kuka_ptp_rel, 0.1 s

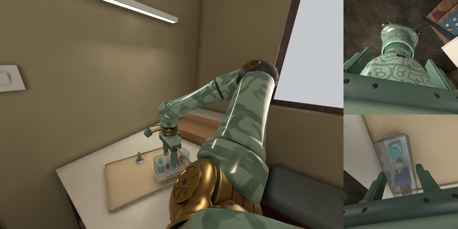R joints 58 134 -68 121 130 -71 151, 243 -565 89, 0 0 -100, 60 -80 0, 61. L joints 145 21 -92 120 164 -98 126, 325 36 236, -12 -1 -99, 0 -100 1, 110. Torso joints 179. Base. Head -81 21. Camera 156 -92 471, 15 -92 -35, -99 -16 0

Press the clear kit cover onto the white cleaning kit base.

R: PTP_REL {A1 -0.06, A2 0.00, A3 0.15, A4 -0.07, A5 0.14, A6 -0.11, A7 0.00}
R: GRIP(66.4)
